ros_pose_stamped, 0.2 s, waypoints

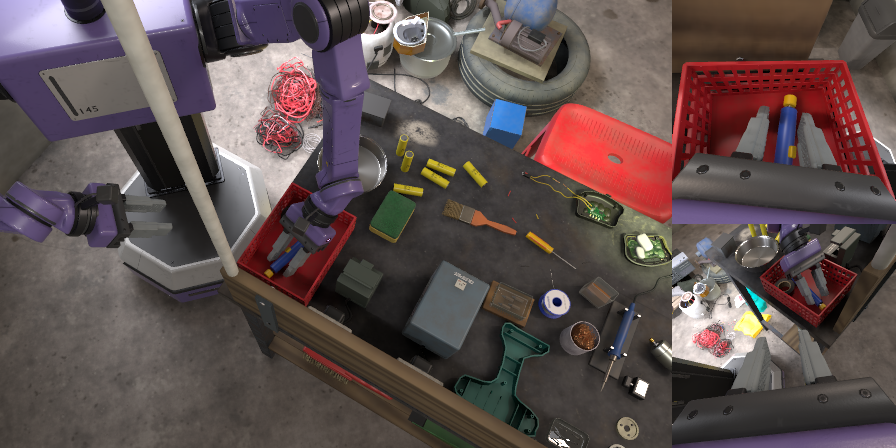R 373 32 191, -7 75 -66, 100 9 0, 36. L 448 226 22, 37 -64 -67, -87 -50 0, 36. Camera 812 195 1086, -36 14 -92, 26 97 4
right_pose: {position: {x: 0.3731, y: 0.0324, z: 0.1908}, orientation: {x: -0.615, y: -0.673, z: -0.278, w: 0.303}}
right_gripper: {position: 0.0360}
left_pose: {position: {x: 0.4481, y: 0.2260, z: 0.0221}, orientation: {x: 0.792, y: -0.457, z: 0.351, w: 0.202}}
left_gripper: {position: 0.0365}

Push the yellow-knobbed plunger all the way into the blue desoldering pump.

left_pose: {position: {x: 0.4480, y: 0.2260, z: 0.0222}, orientation: {x: 0.792, y: -0.457, z: 0.352, w: 0.202}}
left_gripper: {position: 0.0370}
